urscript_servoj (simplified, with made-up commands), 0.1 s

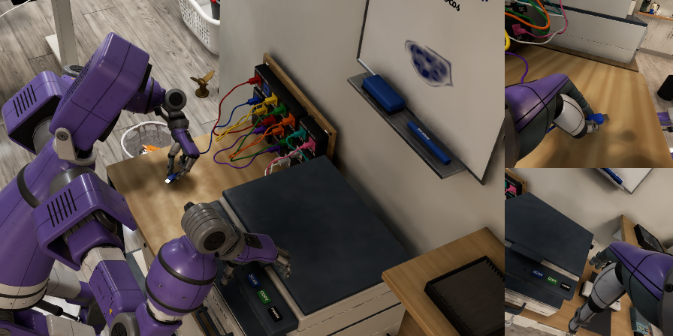R joints 63 87 30 99 -89 115 -172, 340 -481 459, 0 0 -100, 100 0 0, 96, tips 15 -12 123, 21 106 124, 4 106 125, -13 107 122. L joints 67 62 -55 88 120 -70 -35, 402 225 33, -56 -35 -76, -58 81 6, 3, tips 16 -33 124, 16 -57 125, 6 -44 65, -10 -42 57. Torso joints 363. Base. Camera -61 -1308 1675, 30 64 -71, 92 -38 4
right: servoj([1.1007, 1.5249, 0.5184, 1.7235, -1.5498, 2.0035, -2.9979])
right: rq_move(0)
right: set_thumb([0.015, -0.012, 0.123])
right: set_index([0.021, 0.106, 0.124])
right: set_middle([0.004, 0.106, 0.125])
right: set_ring([-0.013, 0.107, 0.122])
left: servoj([1.1770, 1.0813, -0.9516, 1.5277, 2.0977, -1.2238, -0.6071])
left: rq_move(248)
left: set_thumb([0.016, -0.033, 0.124])
left: set_index([0.016, -0.057, 0.125])
left: set_middle([0.006, -0.044, 0.065])
left: set_ring([-0.010, -0.042, 0.057])
set_torso([0.363])
set_base([0.000, 0.000, 0.0000])

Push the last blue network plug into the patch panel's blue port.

right: servoj([1.0997, 1.5253, 0.5171, 1.7224, -1.5499, 2.0017, -2.9986])
left: servoj([1.3500, 1.0398, -0.9953, 1.4930, 1.9987, -1.3626, -0.2977])
left: rq_move(255)
left: set_thumb([0.018, -0.052, 0.118])
left: set_index([0.019, -0.040, 0.118])
left: set_middle([0.006, -0.045, 0.063])
left: set_ring([-0.010, -0.042, 0.056])
set_base([0.000, 0.000, -0.0003])
